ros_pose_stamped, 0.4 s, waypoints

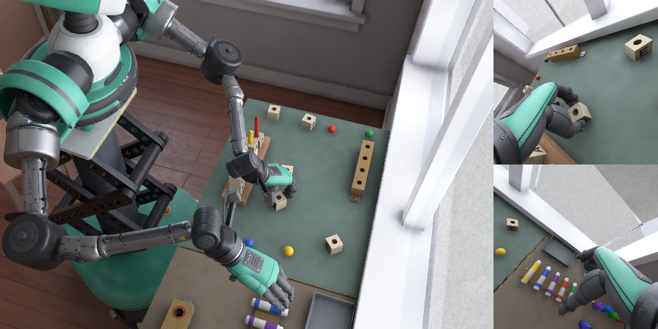R 602 -358 192, 0 -1 -100, 100 0 0, 96, tips 15 -12 123, 21 106 124, 4 106 125, -13 107 122, -28 104 102. L 556 -19 28, 0 0 -100, -69 -72 0, 29, tips 16 -24 124, 23 -69 125, 6 -69 125, -10 -40 63, -21 -40 56. Base. Camera 708 -805 1157, -19 60 -78, 95 31 1
right_pose: {position: {x: 0.6019, y: -0.3579, z: 0.1922}, orientation: {x: 0.706, y: 0.709, z: -0.003, w: 0.001}}
right_gripper: {position: 0.0960}
right_thumb: {thumb_x: 0.0150, thumb_y: -0.0120, thumb_z: 0.1231}
right_index: {index_x: 0.0211, index_y: 0.1057, index_z: 0.1242}
right_middle: {middle_x: 0.0040, middle_y: 0.1063, middle_z: 0.1253}
right_ring: {ring_x: -0.0125, ring_y: 0.1067, ring_z: 0.1216}
right_little: {little_x: -0.0281, little_y: 0.1044, little_z: 0.1022}
left_pose: {position: {x: 0.5565, y: -0.0190, z: 0.0284}, orientation: {x: -0.928, y: 0.373, z: 0.000, w: 0.001}}
left_gripper: {position: 0.0294}
left_thumb: {thumb_x: 0.0156, thumb_y: -0.0245, thumb_z: 0.1241}
left_index: {index_x: 0.0235, index_y: -0.0690, index_z: 0.1252}
left_middle: {middle_x: 0.0063, middle_y: -0.0688, middle_z: 0.1253}
left_ring: {ring_x: -0.0095, ring_y: -0.0399, ring_z: 0.0630}
left_little: {little_x: -0.0212, little_y: -0.0396, little_z: 0.0565}
base: {forward: 0.0000, left: 0.0000, turn_left: 0.000}

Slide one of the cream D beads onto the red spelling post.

right_pose: {position: {x: 0.6017, y: -0.3579, z: 0.1923}, orientation: {x: 0.706, y: 0.709, z: -0.003, w: 0.001}}
right_thumb: {thumb_x: 0.0149, thumb_y: -0.0120, thumb_z: 0.1231}
left_pose: {position: {x: 0.5553, y: -0.0167, z: 0.0675}, orientation: {x: -0.917, y: 0.398, z: 0.000, w: 0.001}}
left_gripper: {position: 0.0144}
left_thumb: {thumb_x: 0.0168, thumb_y: -0.0385, thumb_z: 0.1207}
left_index: {index_x: 0.0227, index_y: -0.0610, index_z: 0.1234}
left_middle: {middle_x: 0.0063, middle_y: -0.0598, middle_z: 0.1223}
left_ring: {ring_x: -0.0095, ring_y: -0.0399, ring_z: 0.0586}
left_little: {little_x: -0.0205, little_y: -0.0405, little_z: 0.0535}
